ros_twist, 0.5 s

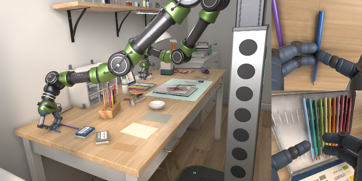R 620 -348 797, -1 36 -93, 0 93 36, 17, tips 0 -18 130, 12 17 131, -12 16 131. L 665 477 742, 1 0 -100, 0 100 0, 0, tips 0 7 128, 12 -8 131, -12 -8 130. Base. Camera -189 1055 1188, 51 -81 -28, -85 -52 -6

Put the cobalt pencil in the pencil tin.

right_twist: {linear: {x: -0.005, y: 0.000, z: 0.007}, angular: {x: 0.00, y: 0.00, z: 0.00}}
right_gripper: {position: 0.017}
right_thumb: {thumb_x: 0.000, thumb_y: 0.000, thumb_z: 0.000}
right_index: {index_x: 0.000, index_y: 0.000, index_z: 0.000}
right_middle: {middle_x: 0.000, middle_y: 0.000, middle_z: 0.000}
left_twist: {linear: {x: -0.004, y: -0.001, z: 0.041}, angular: {x: 0.00, y: 0.00, z: 0.00}}
left_gripper: {position: 0.000}
left_thumb: {thumb_x: 0.000, thumb_y: 0.000, thumb_z: 0.000}
left_index: {index_x: 0.000, index_y: 0.000, index_z: 0.000}
left_middle: {middle_x: 0.000, middle_y: 0.000, middle_z: 0.000}
cmd_vel: {linear: {x: 0.000, y: 0.000}, angular: {z: 0.000}}
